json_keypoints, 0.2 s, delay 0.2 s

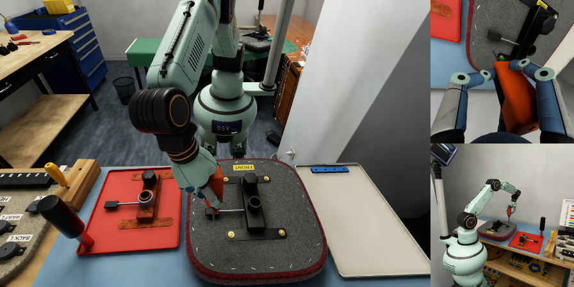R 588 -82 253, 0 31 -95, 16 94 30, 36, tips 0 -20 144, 31 3 145, -18 20 145. Base. Camera 866 -80 679, -73 2 -68, 2 100 1
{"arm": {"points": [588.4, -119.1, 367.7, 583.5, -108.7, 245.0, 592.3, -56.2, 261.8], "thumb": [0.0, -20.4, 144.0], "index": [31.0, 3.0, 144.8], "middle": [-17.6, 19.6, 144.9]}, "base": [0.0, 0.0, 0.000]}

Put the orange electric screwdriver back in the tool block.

{"arm": {"points": [530.5, -208.3, 369.3, 533.4, -191.9, 248.7, 550.6, -157.1, 260.7], "thumb": [-1.0, -7.3, 137.3], "index": [-8.9, -3.5, 124.4], "middle": [13.6, 4.1, 124.7]}, "base": [0.0, -0.1, 0.000]}
